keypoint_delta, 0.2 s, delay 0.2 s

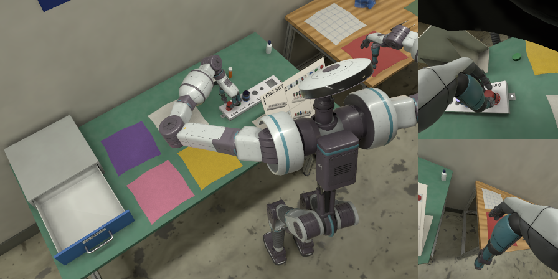R 745 1460 1403, 0 100 0, -14 0 99, 119, tips 21 -14 152, 30 130 154, 6 130 155. L 32 1664 1284, 0 100 1, -84 0 54, 21, tips 21 -36 153, 30 -77 154, 5 -77 154. Base. Camera 1742, -4 85 53, 100 5 0

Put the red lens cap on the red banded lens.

R500500500t500500500i500500500 L499501501511500490485500507t501480494i499512496m501508497 B500500500
